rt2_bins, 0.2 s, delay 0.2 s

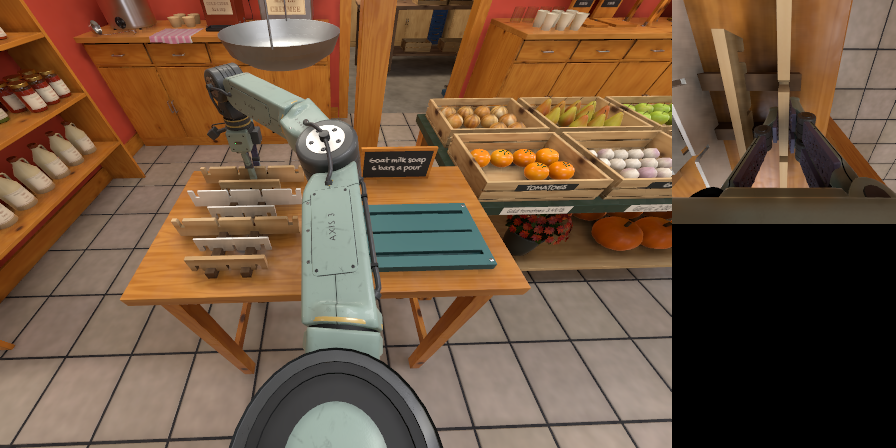R 850 247 43, 0 0 -100, 100 3 0, 10. Base. Head 0 48. Camera 235 0 496, 67 0 -74, 0 -100 0

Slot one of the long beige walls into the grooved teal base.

0 128 127 142 128 128 128 254 128 128 128 128 128
